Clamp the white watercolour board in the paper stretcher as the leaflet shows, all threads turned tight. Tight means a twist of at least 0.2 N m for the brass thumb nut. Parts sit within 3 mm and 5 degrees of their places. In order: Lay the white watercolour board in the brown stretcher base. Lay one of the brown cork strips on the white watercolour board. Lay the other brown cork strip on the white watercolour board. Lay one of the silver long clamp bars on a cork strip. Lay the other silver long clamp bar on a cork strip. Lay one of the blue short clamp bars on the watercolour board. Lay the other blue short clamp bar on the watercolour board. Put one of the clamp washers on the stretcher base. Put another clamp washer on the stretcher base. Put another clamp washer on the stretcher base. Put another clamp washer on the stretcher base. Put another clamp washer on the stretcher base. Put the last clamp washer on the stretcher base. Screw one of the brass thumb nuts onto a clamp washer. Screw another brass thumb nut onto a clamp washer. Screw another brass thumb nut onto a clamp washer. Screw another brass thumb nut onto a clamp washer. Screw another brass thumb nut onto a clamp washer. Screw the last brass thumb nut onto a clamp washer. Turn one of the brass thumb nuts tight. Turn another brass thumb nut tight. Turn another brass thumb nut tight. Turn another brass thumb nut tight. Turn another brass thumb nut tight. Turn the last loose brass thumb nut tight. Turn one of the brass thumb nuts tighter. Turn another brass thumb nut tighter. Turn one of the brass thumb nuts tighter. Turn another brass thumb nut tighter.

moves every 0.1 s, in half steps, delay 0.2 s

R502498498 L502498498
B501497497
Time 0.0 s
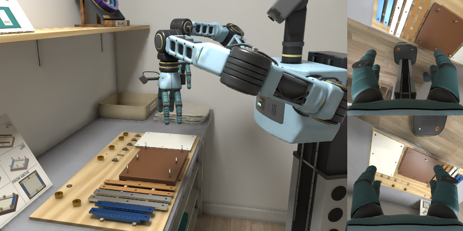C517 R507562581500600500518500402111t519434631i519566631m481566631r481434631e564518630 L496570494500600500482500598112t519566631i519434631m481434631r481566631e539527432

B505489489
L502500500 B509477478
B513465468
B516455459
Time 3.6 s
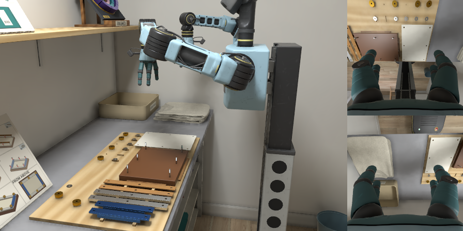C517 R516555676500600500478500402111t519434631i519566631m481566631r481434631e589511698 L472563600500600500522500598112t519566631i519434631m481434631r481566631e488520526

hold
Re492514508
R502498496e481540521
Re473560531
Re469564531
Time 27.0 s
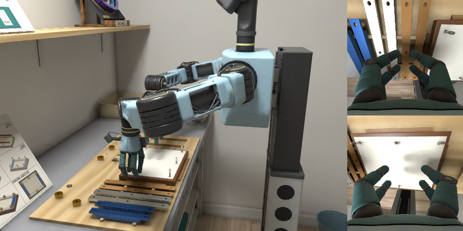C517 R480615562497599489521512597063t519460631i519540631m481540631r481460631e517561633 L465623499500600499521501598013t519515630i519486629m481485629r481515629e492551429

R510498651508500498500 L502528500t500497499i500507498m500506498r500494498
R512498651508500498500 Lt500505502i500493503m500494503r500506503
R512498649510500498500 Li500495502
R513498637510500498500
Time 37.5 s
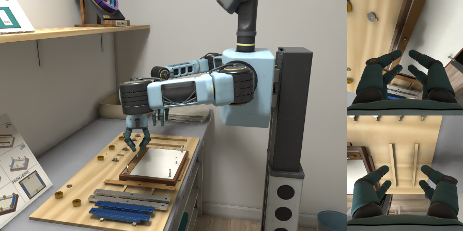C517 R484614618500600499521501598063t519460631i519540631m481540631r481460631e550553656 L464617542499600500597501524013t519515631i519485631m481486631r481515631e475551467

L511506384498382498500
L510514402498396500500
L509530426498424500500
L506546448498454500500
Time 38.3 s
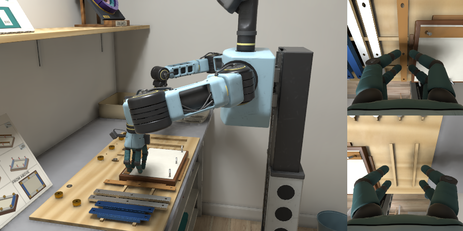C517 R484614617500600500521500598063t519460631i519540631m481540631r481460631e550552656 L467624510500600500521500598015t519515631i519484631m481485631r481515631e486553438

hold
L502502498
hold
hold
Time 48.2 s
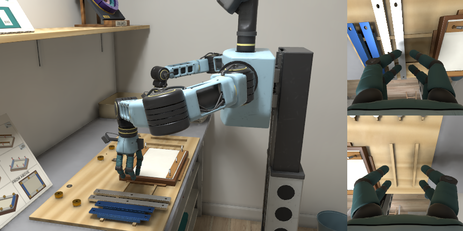C517 R484614617500600500521500598063t519460631i519540631m481540631r481460631e550553656 L463621492501600500526499597015t519516632i519485631m481485631r481515631e496549425

L502526498
L502510500
L502504500
hold
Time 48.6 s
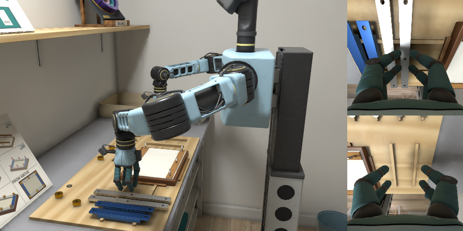C517 R484614618500600500521500598063t519460631i519540631m481540631r481460631e550553656 L462629490500600500521500598015t519516632i519485631m481485631r481515631e496551425

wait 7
L502498500
hold
hold
L502506500
L502514498502502500500
L502520498
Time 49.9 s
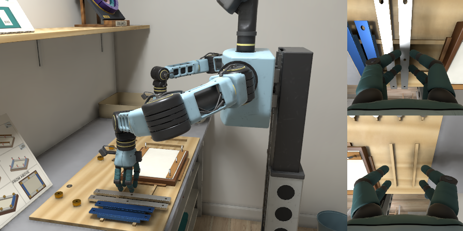C517 R484614618500600500521500598063t519460631i519540631m481540631r481460631e550553656 L462630490500600500521500598015t519516632i519485631m481485631r481515631e495552425

L502522498
L502518500
L502512500t500494499i500505500m500505500r500495500
L502506500
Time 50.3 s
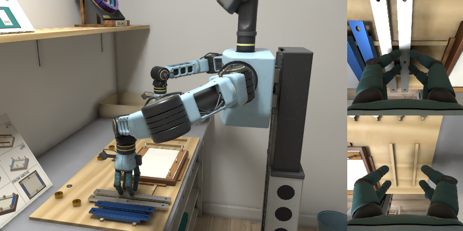C517 R484614617500600500521500598063t519460631i519540631m481540631r481460631e550553656 L462633490500600500522500597015t519516632i519485631m481485631r481515631e495553425

L502504498t500494500i500505500m500505500
Lt500495500i500505500m500505500r500495500
Lt500501500i500501500m500505500r500495500
Lt500494497i500509496m500509496r500491496
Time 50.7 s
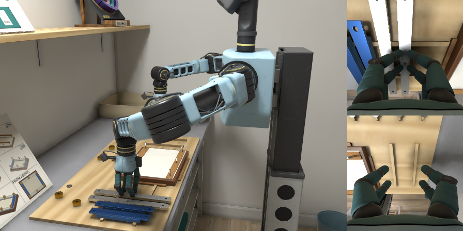C517 R484614618500600500521500598063t519460631i519540631m481540631r481460631e550553656 L462634490500600500522500597006t519511631i519488631m481489631r481511631e495553426

Lt500488494i500519491m500518491r500482491
Lt500483491i500526485m500526485r500475485
hold
L502496498
L502486498
L502472500
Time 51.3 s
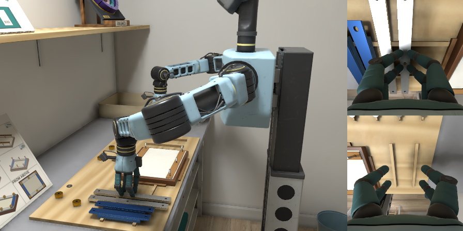C517 R484614618500600500521500598063t519460631i519540631m481540631r481460631e550553656 L462634490500600500522500598006t519511631i519489631m481489632r481511631e495553426

L504454502
L510432510500502500500
L517416525500510500500
L534428555500538500500e475476523
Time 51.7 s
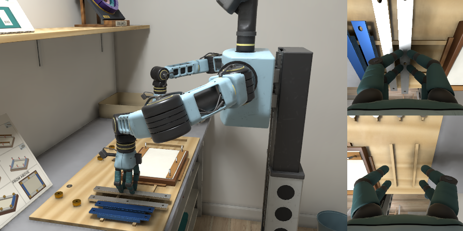C517 R484614617500600500521500598063t519460631i519540631m481540631r481460631e550553656 L462630490500600500522500597006t519511631i519489631m481489632r481511631e496552425

L553452586500570500500
L568478609498590500500
L575490619500596500500
L577496623500596500500
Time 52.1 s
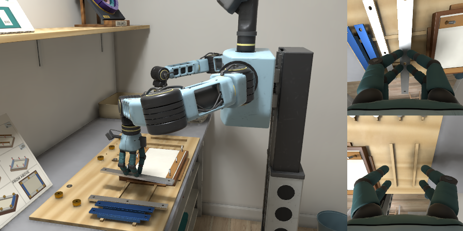C517 R484614617500600500521500598063t519460631i519540631m481540631r481460631e550553656 L467618498500600500541500591006t519511631i519489631m481489632r481511631e493548427

L579498625500596498500
L579498625500596498500
L579498623502594498500
L577500619502592498500e469504633
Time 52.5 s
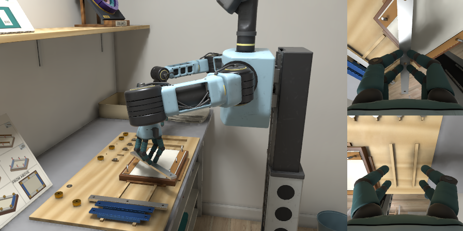C517 R484614618500600500521500598063t519460631i519540631m481540631r481460631e550553656 L479617519500600499585501553006t519511631i519489631m481489632r481511631e481549444

L572502611502586498500e481502629
L557508588502568500500
L540514562502548500500
L521518533502526500500
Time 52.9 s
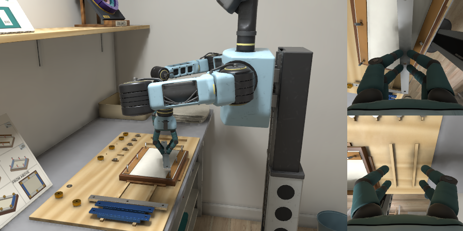C517 R484614618500600500521500598063t519460631i519540631m481540631r481460631e550553656 L493617541500600499600500500006t519511631i519489631m481489632r481511631e475550468

L510514512
L504508500
hold
hold
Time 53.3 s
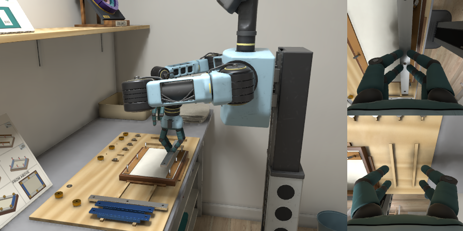C517 R484614618500600500521500598063t519460631i519540631m481540631r481460631e550553656 L498620549500600499598500478006t519511631i519489631m481489632r481511631e475552478

hold
hold
hold
hold
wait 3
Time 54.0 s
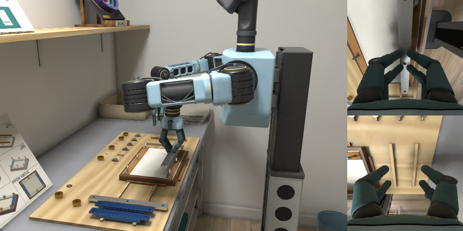C517 R484614618500600499521501598063t519460631i519540631m481540631r481460631e550553656 L498621549500600500598500478006t519511631i519489631m481489632r481511631e475552478

hold
L500498496
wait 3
L508498496500500498500
L514498497498500496500
L518498495496500494500
L520498495496500494500
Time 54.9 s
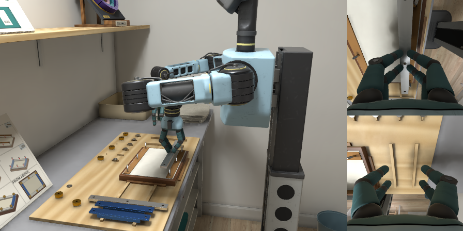C517 R484614618500600499521501598063t519460631i519540631m481540631r481460631e550553656 L498621549500600500598500478006t519511631i519489631m481489632r481511631e475552477

L518500495496500494500
L514500495496500494500
L510502496496500494500
L506504498496500496500
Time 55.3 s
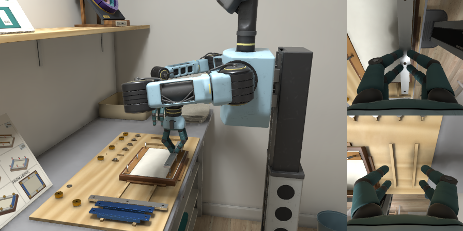C517 R484614618500600499521501598063t519460631i519540631m481540631r481460631e550553656 L501621548504600497597496478006t519511631i519489631m481489632r481511631e475553478

L504508498
L502512498
L500516498
L500520498
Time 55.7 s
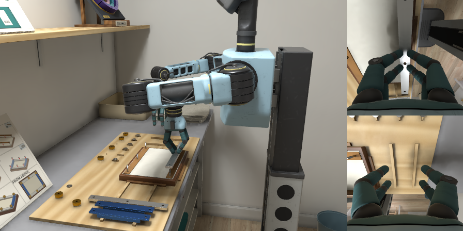C517 R484614618500600499521501598063t519460631i519540631m481540631r481460631e550553656 L502621548507600495597492478006t519511631i519489631m481489632r481511631e475554479

L500520498
L502518498
L502516498
L502516498
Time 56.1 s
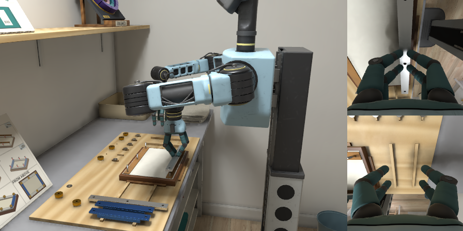C517 R484614618500600499521501598063t519460631i519540631m481540631r481460631e550553656 L502625548507600495597492478006t519511631i519489631m481489632r481511631e475555479

L504514496506500506500
L506512494511500514500
L506508494
L504504494506500508500
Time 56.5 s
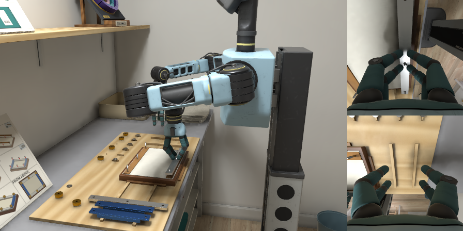C517 R484614618500600499521501598063t519460631i519540631m481540631r481460631e550553656 L502628548506600495597493478006t519511631i519488631m481489632r481511631e476557480

hold
hold
hold
hold
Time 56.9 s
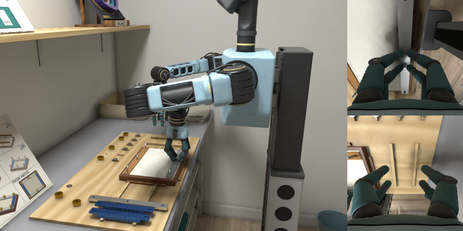C517 R484614618500600499521501598063t519460631i519540631m481540631r481460631e550553656 L503629548500600500598500478006t519511631i519489631m481489632r481511631e476557478

hold
L500500498t500485492i500523487m500523487r500477487
L500502498t500493496i500512493m500512493r500488493
Lt500503499i500499498m500499498r500501498
Lt500506501i500494500m500494500r500506500
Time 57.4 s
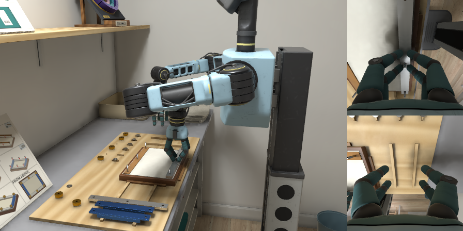C517 R484614618500600499521501598063t519460631i519540631m481540631r481460631e550553656 L502629548500600500598500478006t519511631i519489631m481489632r481511631e475557478

Lt500507501i500493500m500493500r500507500
L502496498t500505501i500494501m500493501
L502482498i500498501m500497501
L500464494500498500500t500499500m500501500r500500501
